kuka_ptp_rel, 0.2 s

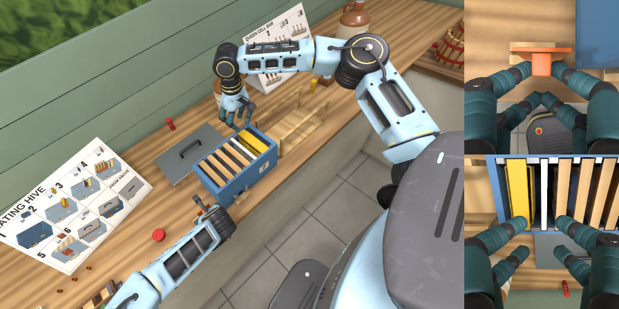R joints 117 35 -113 73 113 -90 -47, 561 -222 1127, 0 0 -100, 16 99 0, 27, tips 19 -22 131, 19 21 131, -19 21 131, -19 -22 132. L joints 106 24 -125 114 -124 56 6, 489 53 946, 50 -8 -86, -16 -99 0, 13, tips 19 14 131, 19 -15 131, -19 -5 130, -19 6 130. Torso joints 750. Base. Camera 178 133 1673, 46 -36 -81, -75 -64 -15

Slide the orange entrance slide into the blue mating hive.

R: PTP_REL {A1 -0.05, A2 -0.10, A3 0.00, A4 -0.14, A5 0.01, A6 -0.01, A7 -0.04}
R: GRIP(26.3)
L: PTP_REL {A1 -1.02, A2 -6.71, A3 3.73, A4 -2.23, A5 3.01, A6 3.41, A7 2.79}
L: GRIP(0.3)
